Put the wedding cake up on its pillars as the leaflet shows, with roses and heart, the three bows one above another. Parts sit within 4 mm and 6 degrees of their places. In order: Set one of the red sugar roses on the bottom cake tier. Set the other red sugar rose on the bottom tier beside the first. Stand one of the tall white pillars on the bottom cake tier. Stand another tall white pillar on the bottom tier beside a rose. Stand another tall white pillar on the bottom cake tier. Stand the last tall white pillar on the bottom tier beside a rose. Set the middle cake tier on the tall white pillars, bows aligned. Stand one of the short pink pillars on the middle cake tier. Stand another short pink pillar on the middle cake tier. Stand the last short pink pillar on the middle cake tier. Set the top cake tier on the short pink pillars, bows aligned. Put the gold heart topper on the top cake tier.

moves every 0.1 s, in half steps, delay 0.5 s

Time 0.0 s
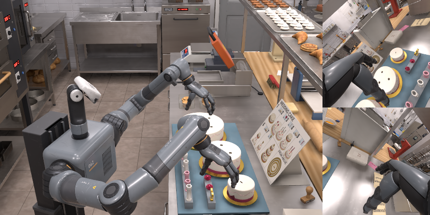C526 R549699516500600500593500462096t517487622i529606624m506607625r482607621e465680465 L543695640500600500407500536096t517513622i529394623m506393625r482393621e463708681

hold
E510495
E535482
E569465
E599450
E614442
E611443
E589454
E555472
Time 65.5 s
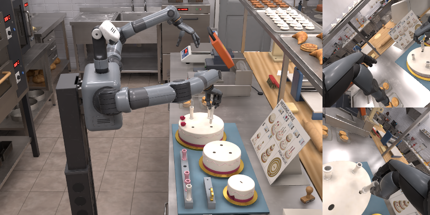C526 R569723703499600499579501561015t517529624i525560624m506561625r487542557e518657607 L539662792500600500401500515096t517513622i529394623m506393625r482393621e435644774

hold
hold
hold
hold
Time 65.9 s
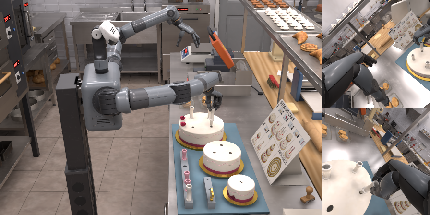C526 R569725703500600500579500561015t517529624i525560624m506561625r487542557e518658607 L538662791500600500401500515096t517513622i529394623m506393625r482393621e435644774

R498504498498500498500
R498508496
R500508498500500498500
R504508498
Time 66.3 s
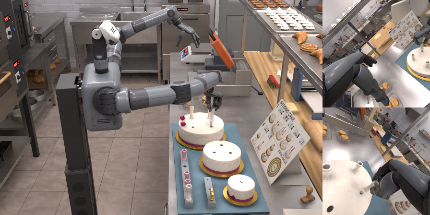C526 R569726703500600500579500561015t517529624i525560624m506561625r487542557e518659607 L539662791500600500401500515096t517513622i529394623m506393625r482393621e435644774

R504510498
R504512500
R500518500
R498524500
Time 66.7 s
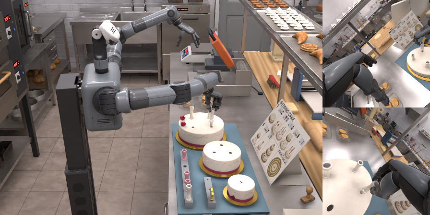C526 R569727703501600499579500561015t517529624i525560624m506561625r487542557e518658607 L539662792500600500401500515096t517513622i529394623m506393625r482393621e435644774

R498532500
R498536500
R498524500
R500508500
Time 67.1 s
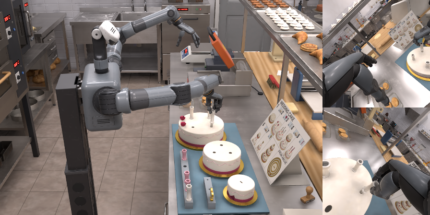C526 R570729703501600499579499561015t517529624i525560624m506561625r487542557e518660607 L539662791500600500401500515096t517513622i529394623m506393625r482393621e435644774

hold
hold
hold
R502504498t500509498i500497499m500495498r500501500
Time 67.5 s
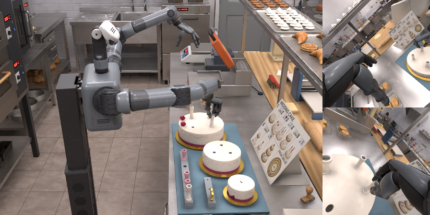C526 R569736703501600500579499561015t517529624i525560624m506561624r487542557e518663608 L538662791500600500401500515096t517513622i529394623m506393625r482393621e435644774

R502502498t500503499i500499499m500498499r500501500
R502498498t500499500i500501500m500501500r500499500
R502492498t500499500i500501500m500501500r500499500
R502474500t500498500i500502500m500502500
R500454496t500498500i500503500m500502500
R491444478500504500500t500495500i501507500m500507500r500500502
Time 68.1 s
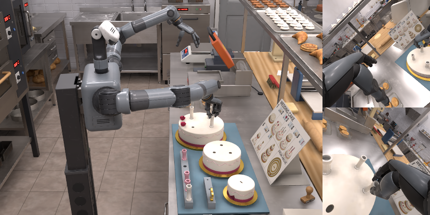C526 R569736703501600500579499561015t517529624i525560624m506561624r486542557e518663608 L538662791500600500401500515096t517513622i529394623m506393625r482393621e435644774

R484450455500506500500t500490500i501512501m500512500r500499505
R478472427498510500500t500489500i501514500m500513500r500499505
R473496405500512500500t500492500i501510500r500499506
R470510395500514502500r500499505
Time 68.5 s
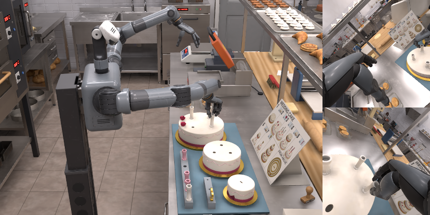C526 R570733703501600499579499561019t516527624i525562624m506563625r487542557e518662608 L539662792500600500401500515096t517513622i529394623m506393625r482393621e435644774

R468512394500514502500m500502500
R468512396498514502500r500500503
R466512396498514502500e474478419
R466512396498514502500e468478420
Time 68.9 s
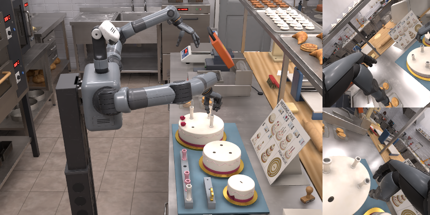C526 R566724694502600499582499557038t516519624i526573625m506574625r487541561e518654598 L538662792500600500401500515096t517513622i529394623m506393625r482393621e435644774

R468510396498514502500
R468510396500514502500
R468512396500514500500
R468512398500516500500
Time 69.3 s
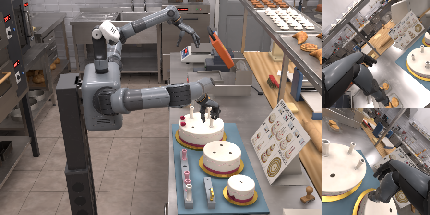C526 R560726671502600500587499549047t516515624i526578624m506578625r487540566e515648578 L539662791500600500401500515096t517513622i529394623m506393625r482393621e435644774

R468512398498516502500
R468510398498514502500
R469510400500514502500
R470510397500514502500
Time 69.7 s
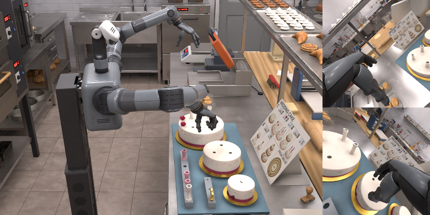C526 R553728649501600500592499539047t516515624i526578624m506579625r487540567e506645560 L538662792500600500401500515096t517513622i529394623m506393625r482393621e435644774

R470510397498514500500
R469510400498514500500
R469510400500514502500
R469510400500514502500
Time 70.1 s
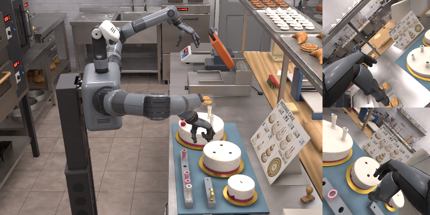C526 R546730627501600500596499529047t516515624i526578624m506579625r487540567e493644544 L539662791500600500401500515096t517513622i529394623m506393625r482393621e435644774

R469510400500514500500
R470510397500514500500
R473512401500514502500e405504493
R475526417500512502500
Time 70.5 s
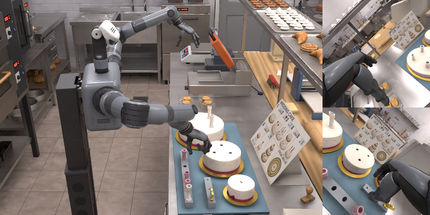C526 R539733605501600500598499518047t516515624i526578624m506579625r487540567e473644532 L539662791500600500401500515096t517513622i529394623m506393625r482393621e435644774

R483536439500508500500
R492540464
R497534488500502500500
R500520498
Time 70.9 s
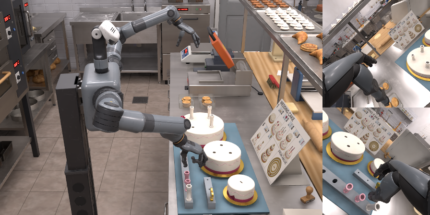C526 R532735582501600500600499508047t516515624i526578624m506579625r487540567e450644527 L538662791500600500401500515096t517513622i529394623m506393625r482393621e435644774

R500508500
hold
hold
hold
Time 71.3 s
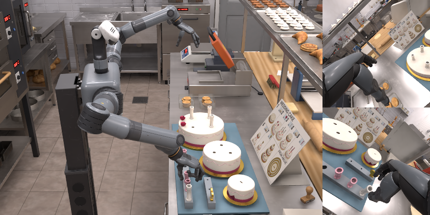C526 R528740569500600500600500501047t516515624i526578624m506579625r487540567e442645527 L538662791500600500401500515096t517513622i529394623m506393625r482393621e435644774

hold
R500514500t500503500i500498500m500497500
R498528500t500506500i500495500m500495500
R498532498m500495500
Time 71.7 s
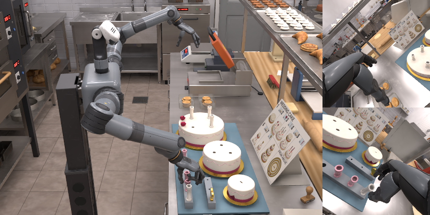C526 R528744568500600500600500501047t516515624i526578624m506579625r487540567e444645527 L539662792500600500401500515096t517513622i529394623m506393625r482393621e435644774

R500530498t500505500i500496500m500495500
R500520498t500504500i500496500m500495500
Rt500504500i500496500m500495500
Rt500505500i500496500m500495500
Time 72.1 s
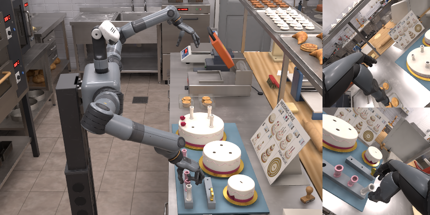C526 R528745568500600500600500501047t516515624i526578624m506578625r487540567e444645526 L538662791500600500401500515096t517513622i529394623m506393625r482393621e435644774

Rt500505500i500496500m500495500
Rt500505500i500496500m500495500
R500500500t500505500i500496500m500495500
Rt500505500i500496500m500495500
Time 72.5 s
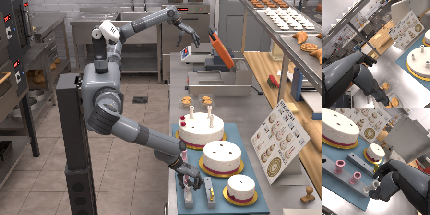C526 R527751568500600500600500501034t516521624i526572624m506572625r487540567e449645526 L539662791500600500401500515096t517513622i529394623m506393625r482393621e435644774

Rt500505500i500496500m500495500
R500494500t500500499i500496500m500500499
R500472500t500500499i500495500m500501499
R500450500t501507499i500499500m500497499
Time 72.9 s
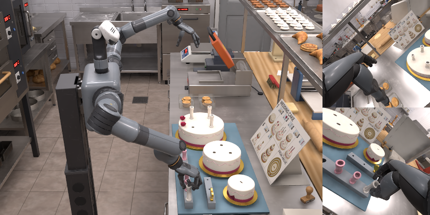C526 R527751568500600500600500501024t516526624i525567624m506566625r487540567e449645526 L538662791500600500401500515096t517513622i529394623m506393625r482393621e435644774

R498434502t501512498i500498499m500494499r500500497
R498426508500498500500i500499499m500495499
R501420524500496500500i500496498m500494498r500500497e458502504
R507422548500492500500t501511497i500495498m500493497r500500497e480506501
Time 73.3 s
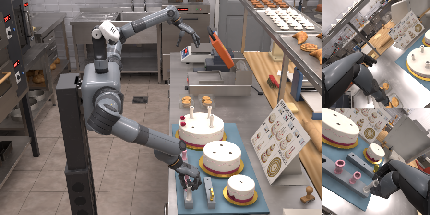C526 R527751568500600500600500501018t517529624i525563625m506562625r487540567e449645526 L539662791500600500401500515096t517513622i529394623m506393625r482393621e435644774

R510440574500488500500r500500497
R511462596500484502500t501512496r500500497
R514478607500482502500r500500497
R514490609500482500500
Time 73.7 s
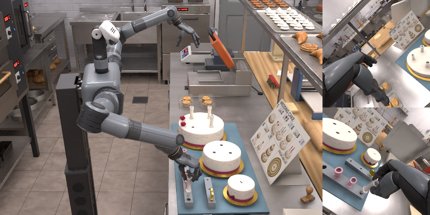C526 R527738569500600500600500501016t517530624i525564625m506563625r487540565e439644527 L538662791500600500401500515096t517513622i529394623m506393625r482393621e435644774

R512494612500482498500t501513497i500494499m500493497r500501497
R510494612500482500500
R512494610502482500500r500501498e614490540
R512494610502482500500r500501499e611486552
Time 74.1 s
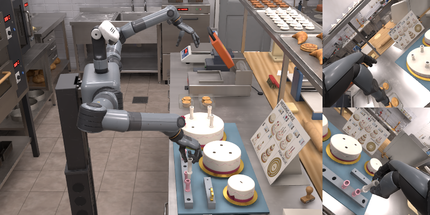C526 R529724583500600500600500510016t517530624i525563624m506562625r487540561e442644527 L538662791500600500401500515096t517513622i529394623m506393625r482393621e435644774

R512494610500482498500
R512494612500482500500t501514496m500492497r500501499
R512494612500482500500
R512494612502482500500
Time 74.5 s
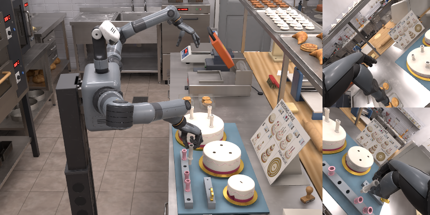C526 R532723608500600499597500523016t517530624i525563625m506562625r487541558e466643530 L539662791500600500401500515096t517513622i529394623m506393625r482393621e435644774

R512494612502482498500e571500586
R512494610500482498500e561498589
R512492610500482500500e553504589
R512492612502482500500e545510588
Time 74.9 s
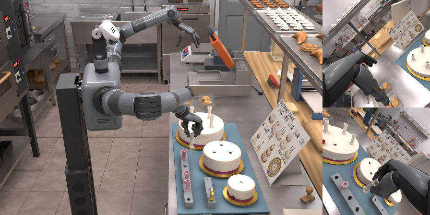C526 R535721632500600500593501536016t517530624i525563625m506562625r487542557e489641543 L539662791500600500401500515096t517513622i529394623m506393625r482393621e434643774

R512494610502482500500e539514590
R512494610502482500500e531514590
R514494609502482498500
R514498605502482498500
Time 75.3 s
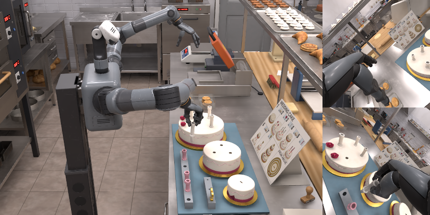C526 R538720656500600499588500548015t517530624i525563625m506562625r486543556e506641561 L539662791500600500401500515096t517513622i529394623m506393625r482393621e435644774

R511510594502486500500
R508522574502488500500
R506528540
R505526510502498498500
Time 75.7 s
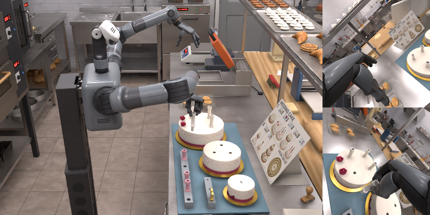C526 R541719681499600499580501559015t517530624i525563625m506562625r486543556e514643581 L539662791500600500401500515096t517513622i529394623m506393625r482393621e435644774

R502518498
R500510496
R500504498
R500502500
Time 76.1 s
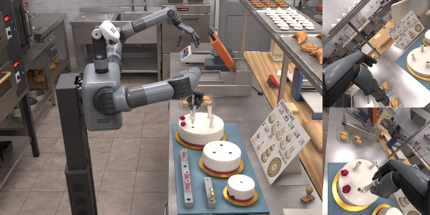C526 R543721701499600499573501568015t517530624i525563625m506562625r486543556e518649598 L538662792500600500401500515096t517513622i529394623m506393625r482393621e435644774

R500502502
R500502500
hold
hold
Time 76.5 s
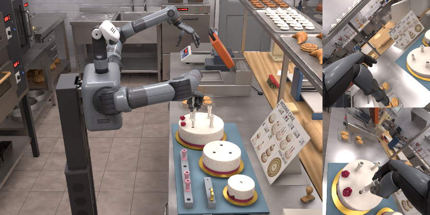C526 R543725703500600500573500569015t517530624i525563625m506562625r486543556e518651600 L539662791500600500401500515096t517513622i529394623m506393625r482393621e435644774

hold
hold
R494504498500500498500
R492508498500500496500
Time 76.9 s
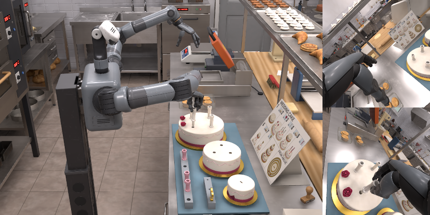C526 R543725703500600500573500569015t517530624i525563625m506562625r486543556e518652600 L539662792500600500401500515096t517513622i529394623m506393625r482393621e435644774

R496508498
R500508498
R502510500
R504512500
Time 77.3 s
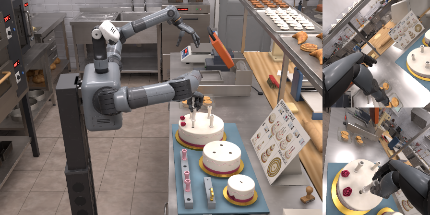C526 R543725703500600500573500569015t517530624i525563625m506562625r486543556e518652600 L539662791500600500401500515096t517513622i529394623m506393625r482393621e435644774

R502518500
R498524500
R498532500
R500534500
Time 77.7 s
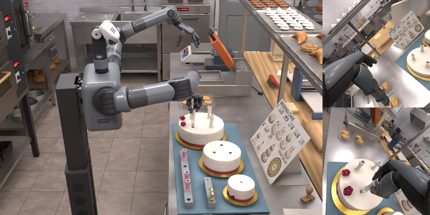C526 R543727702502600500573499569015t517530624i525563625m506562625r486543556e518652601 L538662792500600500401500515096t517513622i529394623m506393625r482393621e435644774

R500524498t500513496m500491496
hold
hold
R500502500m500492497
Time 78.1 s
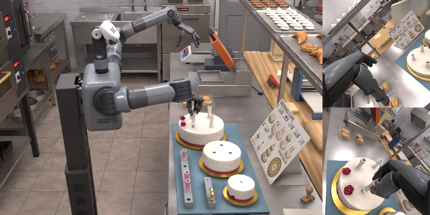C526 R543731702502600500573499569015t517531624i525563625m506562625r486543556e518654601 L539662791500600500401500515096t517513622i529394623m506393625r482393621e435644774

Rt500505499i501506500m500496498r500500501
R500502500t499479502i503531499m500517501r501497512
Rt497454496i505553491m500545496r500512544
Rt500441487i506558483m500560488r496557556
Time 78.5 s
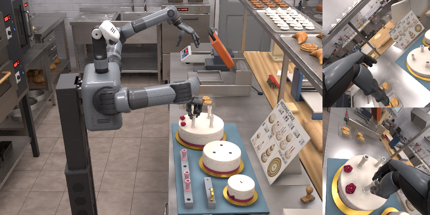C526 R543736702502600500573499569015t516530624i525563625m506562624r486543556e518656602 L539662791500600500401500515096t517513622i529394623m506393625r482393621e435644774

Rt502451482m500552483r493590534
Ri502518489
Rt501487490i501507494
Ri500503497m500505496r499513493
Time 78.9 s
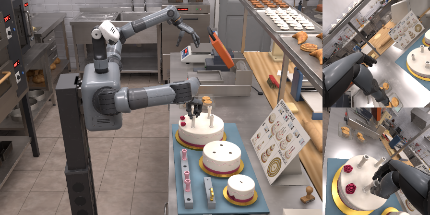C526 R543736702502600500573499569022t516528624i526570625m506564624r487542559e518656602 L538662791500600500401500515096t517513622i529394623m506393625r482393621e435644774

Rt500497497m500502498
hold
Rt500499499 Lt500503499i500496498m500498499
Lt500511495i501486493m500492496r500495498
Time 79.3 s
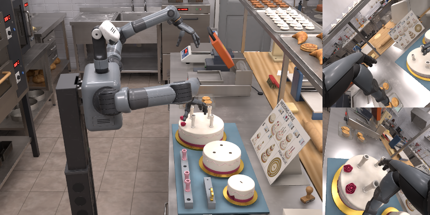C526 R543736702502600500573499569096t517468611i531627609m506626611r481618611e518656602 L539662792500600500401500515096t517513622i529394623m506393625r482393621e435644774

Lt500518490i502480487m500485491r499489494
Lt500520487i502481487m500484489r498480487
Lt500514489i502486487m500484487r498484488
Lt500508493m500489491r499491492
Lt500504496m500493494r499494494
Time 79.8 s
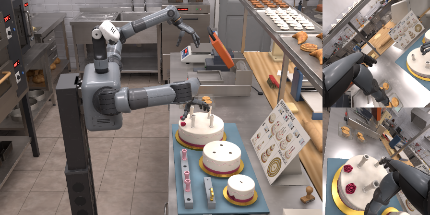C526 R543736702502600500573499569096t517463606i532630606m506631607r480630604e518656602 L539662791500600500401500515096t517513622i529394623m506393624r482393621e435644774

hold
R500496500 Lr500496497
R500474500
R500452498500502500500 Lr500499499
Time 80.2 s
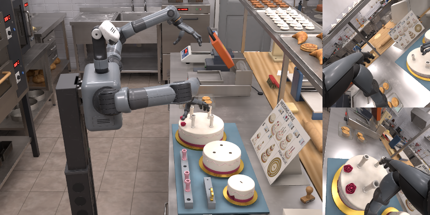C526 R543736702502600500573499569096t517463606i532630606m506631607r480630604e518656602 L539662791500600500401500515096t517533610i531374611m506376613r480376610e435644774

R503444488502510504500
R511448475505518510500 L500500496
R516472465507526514500 L505508480498494502500
R518494461509532514500 L512518461496488506500
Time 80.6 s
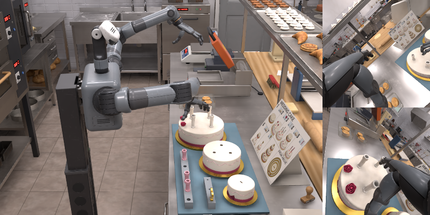C526 R543736702502600500573499569096t517463606i532630606m506631607r480630604e518656602 L539662791500600500401500515096t517537606i532370606m506369607r480370605e435644774

R520506459509534516500 L521528443493482510500
R520506459509534516500 L526534430491478513500
R520506459507534516500 L528538422491476513500
R518506459507534516500 L526538422489476513500
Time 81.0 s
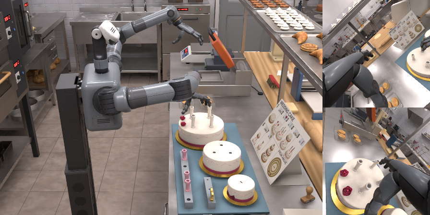C526 R544725700499600502577500563096t517463606i532630606m506631607r480630604e518651598 L538662791500600500401500515096t517537606i532370606m506369607r479369604e435644774

R518508459509534514500 L526538422489476513500
R518506459509534514500 L526538422489476515500e540518500
R518506457507534516500 L526538420489474515500
R518506457507534516500 L526538420491474513500
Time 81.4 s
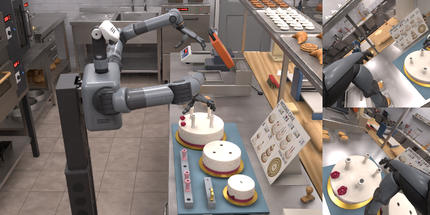C526 R547725692489599510590505543096t517463606i532630606m506631607r480630604e518651591 L542667780493600494400493503096t517537606i532370606m506369607r479369604e437645775

R518506459509534516500 L526540422491476513500
R516506459509534516500 L526538424489476513500
R516508459509534516500 L526540422489476513500
R518508459509534514500 L526540422489476515500
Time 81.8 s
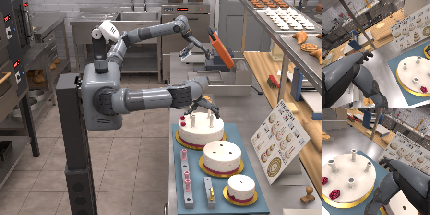C526 R551727683482596520597514519096t517463606i532630606m506631607r480630604e517652584 L548676763485598485403483485096t517537606i532370606m506369607r479369604e444650775

R516508459507534514500 L526538422489474515500
R516506459507534516500 L526538422491474513500
R516506459509534516500 L526538422491476513500
R516506459509532516500 L524540425489476513500
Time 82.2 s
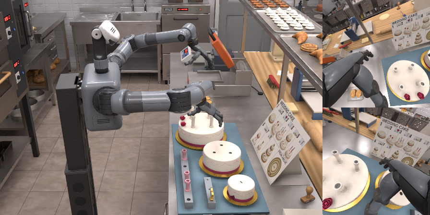C526 R555728674478592532597525495096t517463606i532630606m506631607r480630604e516654578 L553684746479594474409472469096t517537606i532370606m506369607r479369604e455655774

R516506459509532514500 L524538423489476513500e548518469
R516506459509534514500 L524540423491474513500e552514465
R516506459509534516500 L526540424491474513500
R516508459507534516500 L524538425489476513500
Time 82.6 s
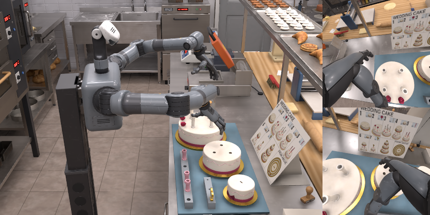C526 R558729666478587543589537473096t517463606i532630606m506631607r480630604e514656572 L559692728476590463420460455096t517537606i532370606m506369607r479369604e467661769

R516506459507534516500 L524538423489476513500
R514506459509534516500 L524540423489474515500
R514506459509534514500e489498481 L524538425491474513500
R514508459509534514500 L524540425491476513500
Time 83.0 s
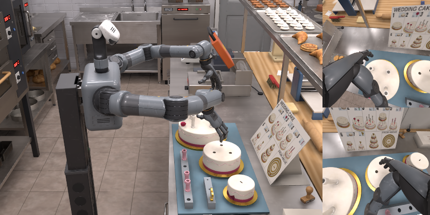C526 R562730657481581555575548455096t517463606i532630606m506631607r480630604e512657566 L564701711475584451434448445096t517537606i532370606m506369607r479369604e479665762

R516506461509534516500 L522548427491478513500
R514508459509534516500 L522554431491478511500
R516506461509532516500 L521562439491480511500e523522453
R514506461509532516500 L517568445492480508500
